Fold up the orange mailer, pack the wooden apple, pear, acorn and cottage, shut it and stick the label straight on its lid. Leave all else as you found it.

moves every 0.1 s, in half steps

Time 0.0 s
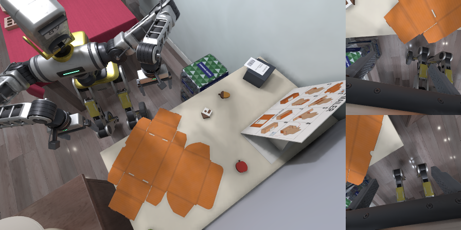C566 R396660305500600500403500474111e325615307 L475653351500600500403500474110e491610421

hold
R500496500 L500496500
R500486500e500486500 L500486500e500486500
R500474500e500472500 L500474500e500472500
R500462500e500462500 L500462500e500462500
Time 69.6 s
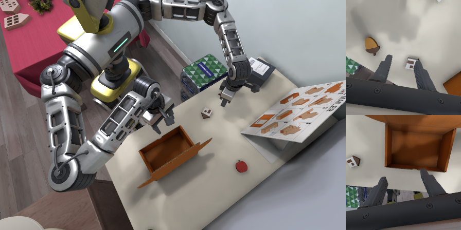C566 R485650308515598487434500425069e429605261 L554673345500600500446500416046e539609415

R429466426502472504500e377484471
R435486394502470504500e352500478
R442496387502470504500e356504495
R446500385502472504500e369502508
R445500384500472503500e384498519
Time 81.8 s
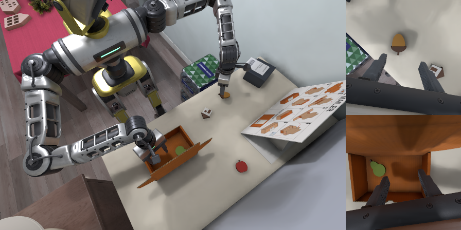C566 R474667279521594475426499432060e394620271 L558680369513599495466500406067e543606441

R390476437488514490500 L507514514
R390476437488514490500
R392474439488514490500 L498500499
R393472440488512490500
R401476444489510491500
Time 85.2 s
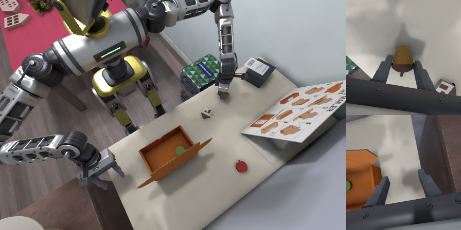C566 R437658258527586458416500445060e350613279 L559693366513599495467499406045e546609435

L424458419502512501500e524502439
L419472407502516501500e527504410
L418478403500518500500
L416482404500520500500
L416482404500522500500
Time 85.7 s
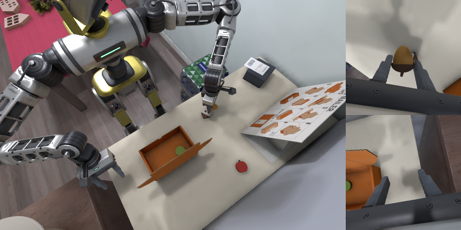C566 R437658258527586458416500445060e350613279 L537685342513599494453500411045e552611412

L416482404500524500500
L418480403499524502500e488500382
L418480403499524502500
L416482404500524500500
L416482404500524500500
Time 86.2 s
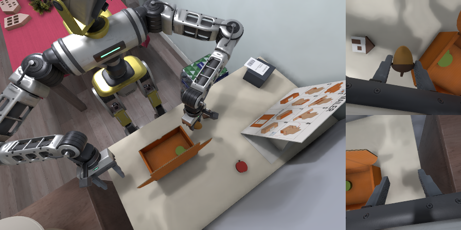C566 R437658258527586458416500445060e350613279 L517680319511599492437500422045e548612380

L416480404499524502500
L416480404497522500500e443494401
L416484404498522499500e432492402
L418498405500522500500e424504411
L424518411499520502500e421516424
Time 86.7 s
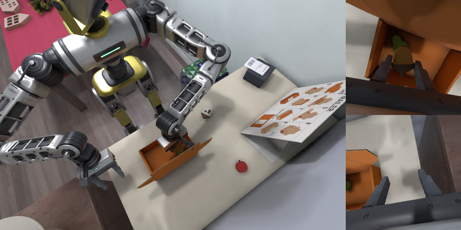C566 R437658258527586458416500445060e350613279 L492676290509599490421501439045e531612353

L444560436499518502500e434532448
L469598465497514500500
L489602485497508500500
L500584497
L502550501
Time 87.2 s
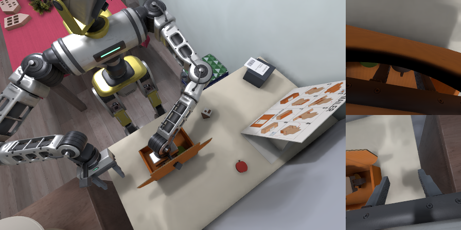C566 R437658258527586458416500445060e350613279 L484694281507599488415500448045e518623345

L502520501
L502504501
L502502501
hold
hold
L500500500500500500514
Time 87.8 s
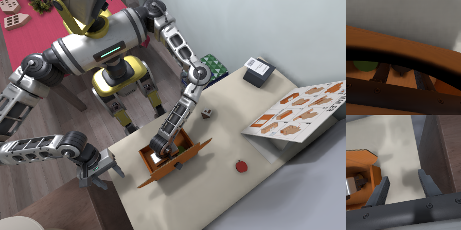C566 R437658258527586458416500445060e350613279 L484699281507599488415500448045e518625346

hold
hold
hold
L500478500
L500440500
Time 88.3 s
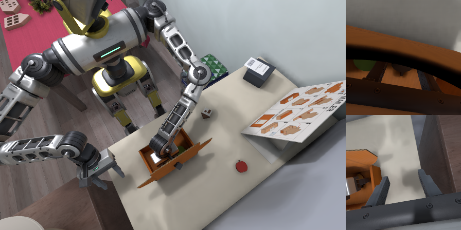C566 R437658258527586458416500445060e350613279 L484697281507599488415500448059e518624346

L500406500e520448499
L500388500498500499500e520434499
L500380500495500496500
L500378500494498495500
L500380500494498495500
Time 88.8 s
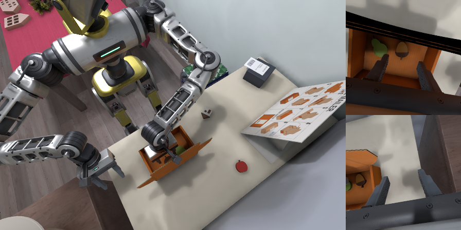C566 R437658258527586458416500445060e350613279 L484668281509598485415500447059e523608346

L501378498494498495500e505430504
Re498494499 L501378498492498493500
L500378500491498492500
L513384500490498494500
L538394501491498495500
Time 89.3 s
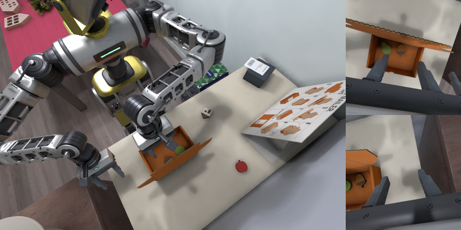C566 R437658258527586458416500445060e350612278 L485635281515596477416500446059e524591348

L570418502491498495512
L598454503491496492500
L616482503491496492500
L624496504490498494500e554506560
L620510505490498494500
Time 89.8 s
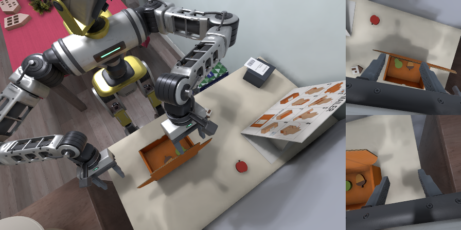C566 R437658258527586458416500445060e350612278 L511623282521593469417500444071e535587360

L617526505489498491500
L607550505491498492500
L592574503490498494500
L577592503490498494500e527546539
L566602504491498492500e521548534
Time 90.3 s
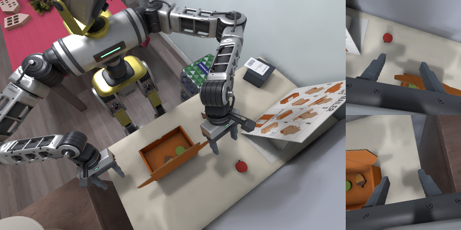C566 R437658258527586458416500445060e350612278 L538639283528588461418500442071e545597373

L558604503492498493500e515546526
L557608504491498495500
L558606503491498495500
L558606503495498496500
L556606496497498497500
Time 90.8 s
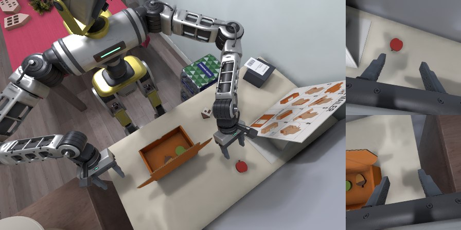C566 R437658258527586458416500445060e350612278 L552664283532584456419500441071e547611378

L554608486e486546483
L540582484
L518538492
hold
hold
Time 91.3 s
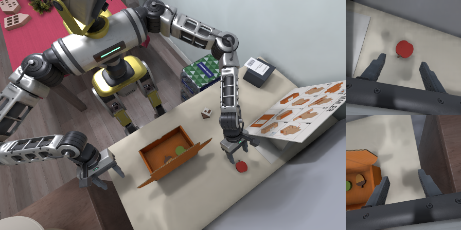C566 R437658258527586458416500445060e350612278 L562684281533583455420500441071e545618375

hold
hold
L514526481
L527552463
L529568457
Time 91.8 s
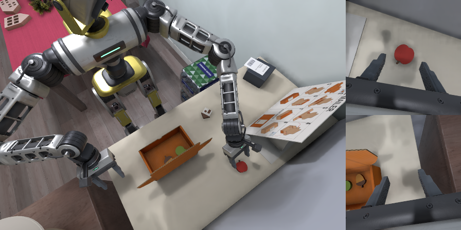C566 R437658258527586458416500445060e350612278 L566691276533583456420500440071e542621370

L528564458
L517544475
L505520491
hold
hold
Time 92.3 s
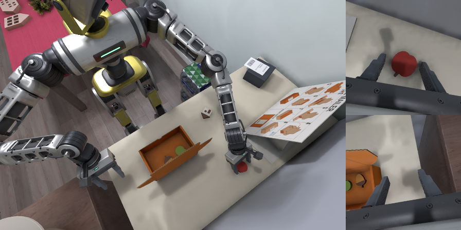C566 R437658258527586458416500445060e350612278 L569699272533583455420500440071e534628362

L500500500500500500469
hold
L500500500
hold
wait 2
L485476521
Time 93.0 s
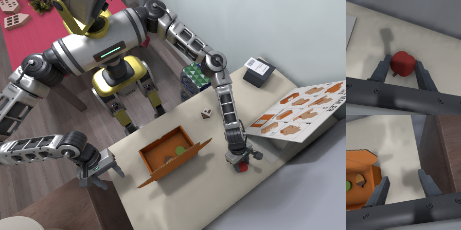C566 R437658258527586458416500445060e350612278 L569699272533583455420500440050e534628362

L469454545
L461446567e560456578
L448452582
L439458595
L437462604
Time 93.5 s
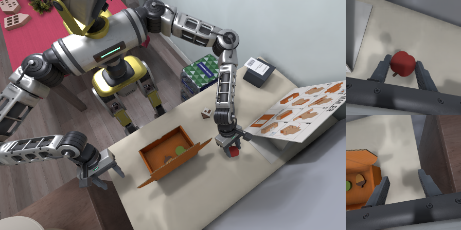C566 R437658258527586458416500445060e350612278 L557687290534583455420500441050e548619383

L434464607e525476590
L427464606503500503500e517476581
L416466589505502504500e510480556
L398468557507504504500
L385474517507504504500
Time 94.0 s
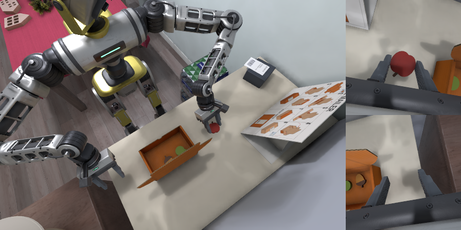C566 R437658258527586458416500445060e350612278 L535677314531585457419500442050e552614399

L378480479506504505500
L378484455506504505500
L377486447507506504500e463506378
L380492447505506504500e448504379
L384506448505504504500
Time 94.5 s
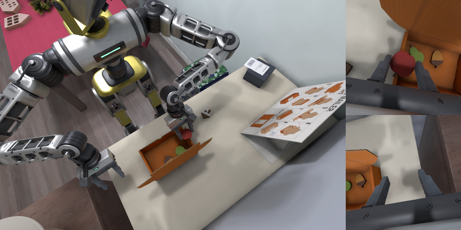C566 R437658258527586458416500445060e350612278 L503673304526588460416500445050e543616371

L400536456505504504500
L431580470505504504500
L465604486503504503500
L488598495e480546499
L498570499e489528504
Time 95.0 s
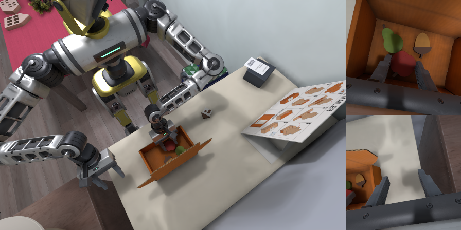C566 R437658258527586458416500445060e350612278 L487690297523590463415501448050e531628359

L500536500
L502512501
hold
hold
hold
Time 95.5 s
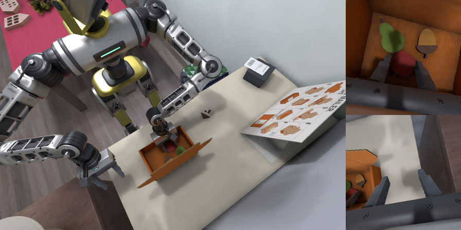C566 R437658258527586458416500445060e350612278 L487697297523590463415500448050e530630359

L500500500500500500514
hold
hold
hold
L500482500
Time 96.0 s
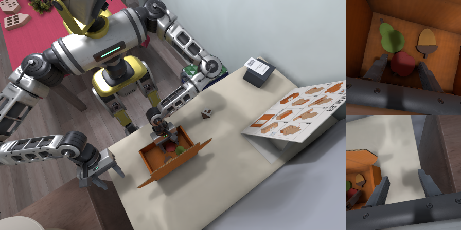C566 R437658258527586458416500445060e350612278 L487697297523590463415500448064e530630359

L500442500502502501500
L508410507504504501500
L521396521507508504500e537436516
L540410542513512506500
L563446568516514506500
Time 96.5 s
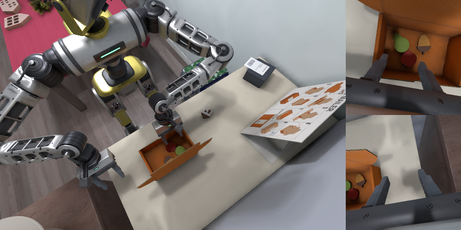C566 R437658258527586458416500445060e350612278 L491676301518592466412501453064e538618363

L580480585516514506517
L588498591516514506500
L588506591516516506500e545478626
L586508590516516506500e532476625
L585508592515514507500e518478623
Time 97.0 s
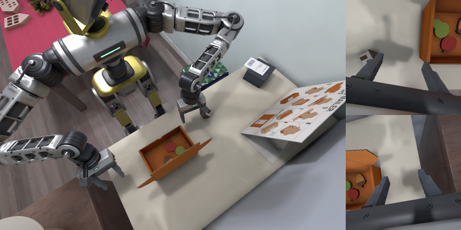C566 R437658258528586458416500445060e350612278 L516674327508597479405501467081e551612395

L585508592515512507500
L584518586512510505500
L579540576509506502500
L560544557506504500500
L529526528
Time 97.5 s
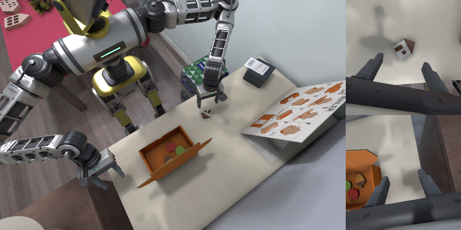C566 R437658258527586458416500445060e350612278 L535682347504599486403500474081e551610421

L508506507
hold
hold
L501532490
L502564483
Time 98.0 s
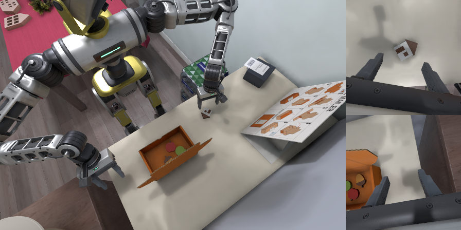C566 R437658258527586458416500445060e350612278 L536684346504599486403500474081e551611421

L503580481
L503576484
L501550490
L500520497
L500504500
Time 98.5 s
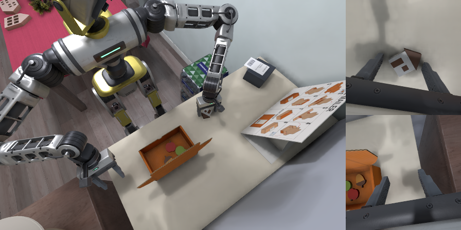C566 R437658258527586458416500445060e350612278 L536700343504599487403500474081e551617414

hold
hold
L500500500500500500470
hold
hold
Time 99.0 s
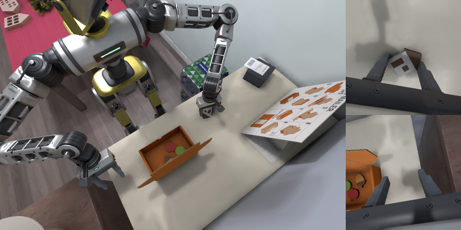C566 R437658258527586458416500445060e350612278 L536700343504599487403500474059e551617414

hold
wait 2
L488462495e503482500
L471426488e505470497
L445418469500502500500e506480471
L422430449
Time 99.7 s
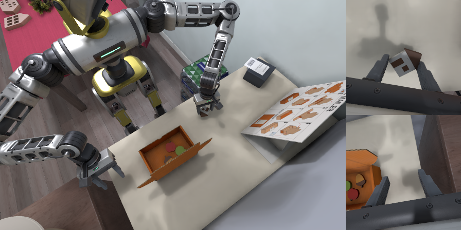C566 R437658258527586458416500445060e350612278 L532690341504599486403501474059e552613412

L411444434502502501500
L408458426
L408470420500502500500
L407478418500504500500e473502379
L409484416499504502500e460500381
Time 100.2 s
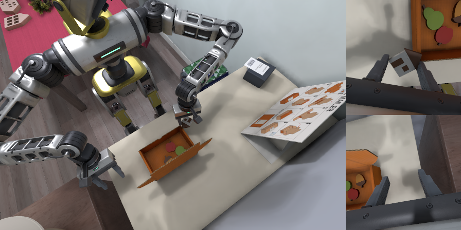C566 R437658258527586458416500445060e350612278 L505677320504599487403500477059e548614382

L410486415e449498385
L408486413499502502500
L408490413
L410504417498504499500
L418526424
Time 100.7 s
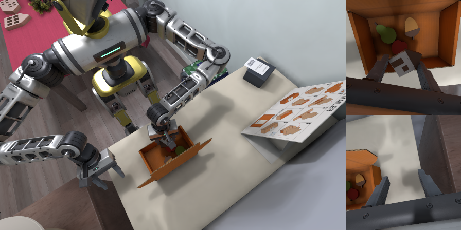C566 R437658258527586458416500445060e350612278 L481675297503599487402500479059e531615354

L442566445499504502500
L468598470e457548479
L488602490e476548498
L498582499e485540503
L503548500
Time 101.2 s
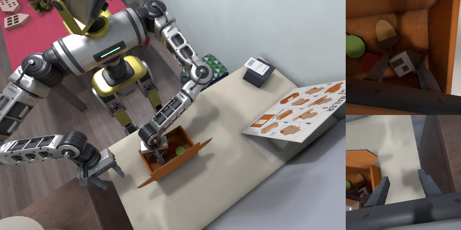C566 R437658258527586458416500445060e350612278 L472696289502599487402500480059e519626347

L503518500
hold
hold
hold
hold
R510492498502476507470 L500500500500500500514
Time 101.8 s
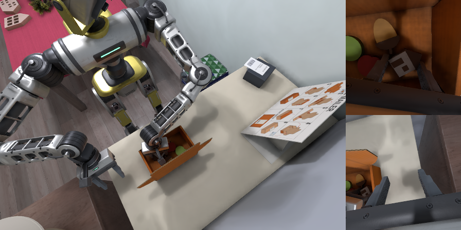C566 R437658258527586458416500445060e350612278 L472698289502599486402500480059e519627347

R518482497505452515500 L500494500
R527476497506438518500 L500464500500504500500
R530478496506432521500 L502428501500508500500
R534478495505428522500 L505402504501520498500
R539478494505424522500 L511390509501532498500e529434504
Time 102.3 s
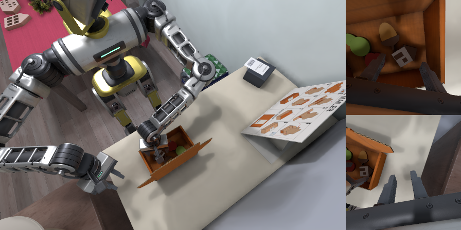C566 R443653257530592476453493412030e356609275 L472688289502599486401500485073e522621347

R544480495506424524500 L520388520503540500500
R544482495506424524500 L532392530503544500460
R545486494505426522500 L543400539503548500460
R545490494503428521500 L549406545503550500460
R546494495504434520500e587482491 L561414542503552500490
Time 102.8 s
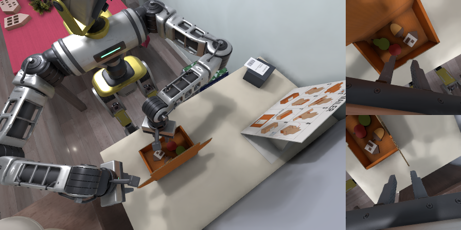C566 R456649255516599501528496404030e378607269 L482657298497599488404500529033e534605356

R545496494504444517500 L576424534503552500500
R528498495502468510500 L593450514504550498500
L606476494504550498500
L610498479503548500500
R498500499498500499500 L613510470501546498500
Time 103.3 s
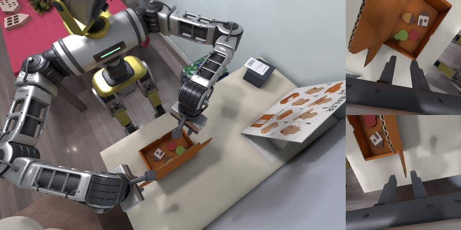C566 R462648254507600506552502415030e389604269 L507645300492599493428499569030e543602368

L614516469501542498500e502500501
R500502500 L604516471501538498500
L564510481500522497500
L522506493500508497500
hold
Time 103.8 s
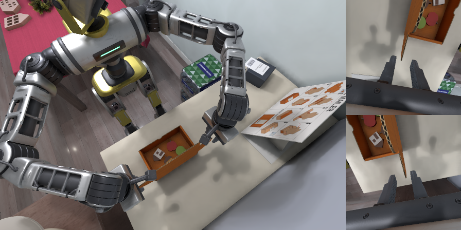C566 R462648254508600506552501415030e389604269 L528648294492600496448499585030e542602367

hold
R500522503500502503494 L495526496500500500494
R500546503500504503500 L494550495502498501500
R500546503502504501494 L493550496
R502528501500502500500 L496530499501500498494
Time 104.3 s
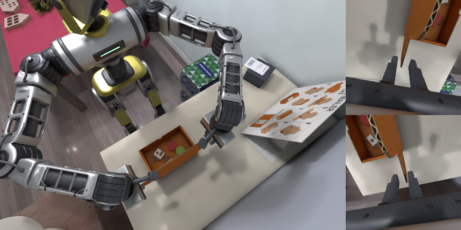C566 R462654255506600506551502414020e389607269 L527654294491600497448498585024e542606367

R502512501500500500496 L497512500
R502506501500500500500 L500504500
R500502500
R500500500500500500494 L500500500499500502494
hold
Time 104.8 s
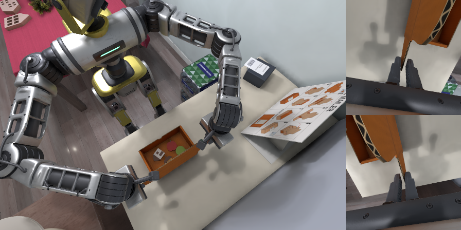C566 R462657255506600506550502414010e389608269 L526657294492600497448498585012e542607366

R500498500500500500497 L500500500500500500496
hold
R500500500500500500497 L500500500500500500497
R500500500
hold
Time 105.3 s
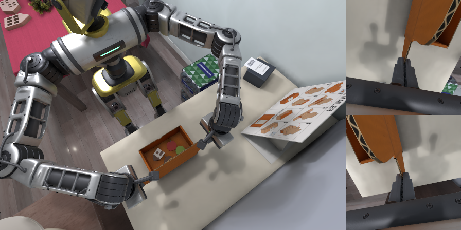C566 R462657255506600506550502414002e389608269 L526657294492600497448498585002e542607367

R500500500500500500504
L500500500500500500497
hold
hold
L500500500500500500504
hold
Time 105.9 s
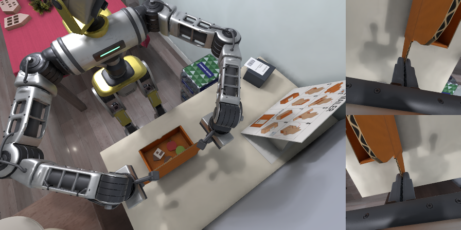C566 R462657255506600506550502414003e389608269 L526657293492600497448499585002e542607367

hold
R495500509498518499500 L493500508498482499500
R493500518496538499500 L488500516497462497500
R492500525497552500500 L483500520498448499500e513494522
R493500526500562500500e484502500 L479500519500438500500
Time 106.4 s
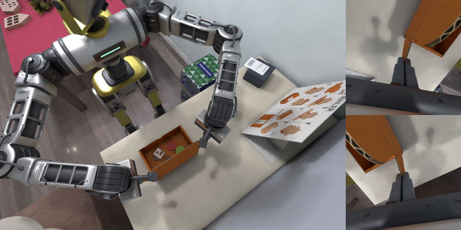C566 R461657258508600502528500404003e386609269 L524657296494600493429501570002e544606370

R495500530498568499500e487494500 L476500516498432499500
R498500533498570499500e492500501 L473500516497430500500
R503502534497570497500e497504500 L470502514496428499500
R507502532498570496500e500502500 L468502509496428499500
R509504532497570495500 L468504507493430499500
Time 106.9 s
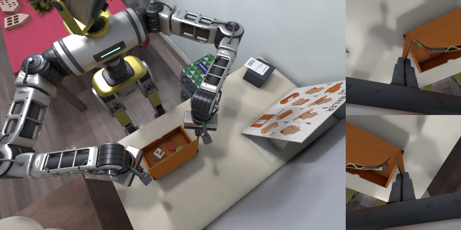C566 R461657267510599493459497409003e383609269 L516657300502599488400503506002e545605373

R512504532495570493500 L466504505492430501500
R514506530495568490500 L466506503489430501500
R515506529496566489500 L467506498489434501500
R515506526495560488500 L471506496486440501500
R513508522492550488500 L474508499484448500500
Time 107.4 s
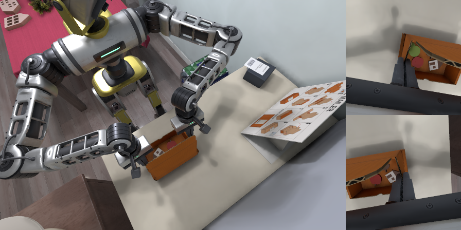C566 R464659274511597480415499448003e387611269 L508659301512597481414500449002e544607370

R503514521486530485500 L481512507480468493500
R492520522477510483500e486508501 L486518517474490488500
R485526524469502481500 L485526524467500480500
R483532525463500479500 L485532527464500477500
R485536524461498477500 L486536525463502476500
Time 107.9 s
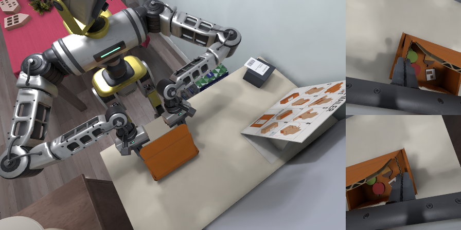C566 R462665280526585454411503455003e385615270 L504665306529585455419497442002e545612374

R486538519461496477500 L489536522463504476500
R488536516464496480500 L491534516467504477500
R491532513469498484500 L494530513472502481500
R495520509482498490500e509520505 L496518507484502488500e493518499
hold
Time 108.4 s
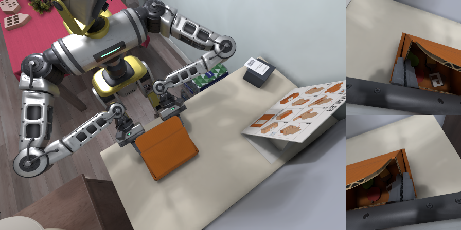C566 R459672284539566435413504452003e385625272 L502673310540566436417496445002e544622375

R501502498500500500500 L500498497500500500500
hold
L500498500500500500513
hold
hold
